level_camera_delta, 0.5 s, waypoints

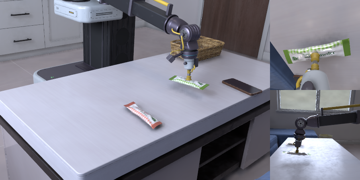R 243 479 1216, 8 99 -10, -67 13 73, 0. Camera 528, 2 40 92, 100 -5 0

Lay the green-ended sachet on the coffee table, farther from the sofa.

R416436524457500470500
